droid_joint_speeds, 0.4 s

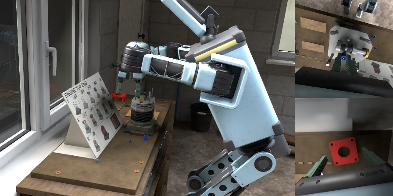R joints 118 48 -104 56 -81 66 -5, 653 -464 98, 18 4 -98, 21 -98 0, 108. L joints 128 4 -95 94 -83 85 -91, 440 -60 204, 0 -1 -100, 0 100 -1, 16. Torso joints 363. Base. Camera 128 1473 665, 16 -94 -29, -98 -19 7

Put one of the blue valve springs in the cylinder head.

[0.00, 0.00, 0.00, 0.01, 0.00, 0.00, 0.00, 0.01, -0.01, 0.01, 0.01, 0.00, 0.01, 0.00, -0.01, 0.76, 0.000, 0.000, 0.000, 0.000]
